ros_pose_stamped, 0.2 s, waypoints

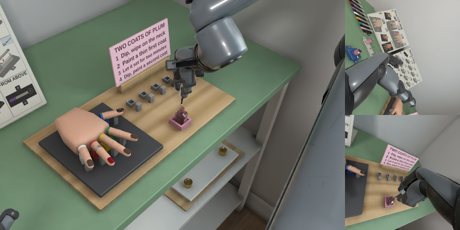R 413 -355 127, 4 -2 -100, 70 -71 4, 8, tips 17 34 123, 24 58 125, 6 59 125, -14 43 56. L 441 168 267, 48 -86 15, -86 -43 28, 96, tips 17 13 122, 29 -106 123, 6 -107 125, -18 -107 121. Base. Camera 133 280 702, 31 -65 -69, -87 -49 8
right_pose: {position: {x: 0.4132, y: -0.3554, z: 0.1265}, orientation: {x: 0.926, y: 0.378, z: 0.013, w: 0.016}}
right_gripper: {position: 0.0078}
right_thumb: {thumb_x: 0.0171, thumb_y: 0.0339, thumb_z: 0.1235}
right_index: {index_x: 0.0244, index_y: 0.0576, index_z: 0.1248}
right_middle: {middle_x: 0.0056, middle_y: 0.0587, middle_z: 0.1248}
right_ring: {ring_x: -0.0136, ring_y: 0.0428, ring_z: 0.0558}
left_pose: {position: {x: 0.4411, y: 0.1679, z: 0.2668}, orientation: {x: 0.605, y: -0.248, z: 0.592, w: 0.472}}
left_gripper: {position: 0.0960}
left_thumb: {thumb_x: 0.0168, thumb_y: 0.0126, thumb_z: 0.1220}
left_index: {index_x: 0.0291, index_y: -0.1060, index_z: 0.1235}
left_middle: {middle_x: 0.0056, middle_y: -0.1069, middle_z: 0.1246}
left_ring: {ring_x: -0.0180, ring_y: -0.1070, ring_z: 0.1210}
base: {forward: 0.0000, left: 0.0000, turn_left: 0.000}

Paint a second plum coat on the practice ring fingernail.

right_pose: {position: {x: 0.4133, y: -0.3555, z: 0.1259}, orientation: {x: 0.926, y: 0.378, z: 0.013, w: 0.015}}
right_gripper: {position: 0.0000}
right_thumb: {thumb_x: 0.0188, thumb_y: 0.0471, thumb_z: 0.1194}
right_index: {index_x: 0.0244, index_y: 0.0498, index_z: 0.1221}
right_middle: {middle_x: 0.0056, middle_y: 0.0512, middle_z: 0.1213}
right_ring: {ring_x: -0.0136, ring_y: 0.0429, ring_z: 0.0558}
left_pose: {position: {x: 0.4413, y: 0.1681, z: 0.2668}, orientation: {x: 0.605, y: -0.248, z: 0.592, w: 0.472}}
